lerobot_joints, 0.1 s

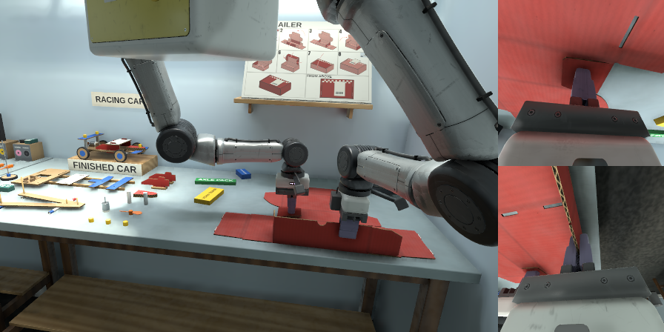R joints -2 42 -41 116 29 -82 -72, 290 -241 55, 3 3 -100, -87 -49 -4, 3. L joints 15 -1 -48 80 11 -88 77, 387 -35 21, 2 -4 -100, -50 86 -4, 0. Torso joints 521. Base. Camera -369 -450 395, 76 59 -28, 62 -78 4
{"right_j1.pos": -2.0, "right_j2.pos": 42.0, "right_j3.pos": -40.7, "right_j4.pos": 115.6, "right_j5.pos": 29.2, "right_j6.pos": -82.1, "right_j7.pos": -72.5, "right_grip.pos": 3, "left_j1.pos": 14.8, "left_j2.pos": -0.8, "left_j3.pos": -47.7, "left_j4.pos": 79.7, "left_j5.pos": 10.8, "left_j6.pos": -87.9, "left_j7.pos": 77.0, "left_grip.pos": 0, "t1.pos": 521.0, "forward.pos": 0.0, "left.pos": 0.0, "turn_left.pos": 0.0}

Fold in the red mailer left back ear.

{"right_j1.pos": -1.7, "right_j2.pos": 41.8, "right_j3.pos": -41.4, "right_j4.pos": 115.6, "right_j5.pos": 28.1, "right_j6.pos": -82.7, "right_j7.pos": -72.7, "right_grip.pos": 0, "left_j1.pos": 14.9, "left_j2.pos": -0.5, "left_j3.pos": -46.3, "left_j4.pos": 84.9, "left_j5.pos": 12.5, "left_j6.pos": -93.2, "left_j7.pos": 76.8, "left_grip.pos": 14, "t1.pos": 520.5, "forward.pos": 0.2, "left.pos": -0.1, "turn_left.pos": 0.0}
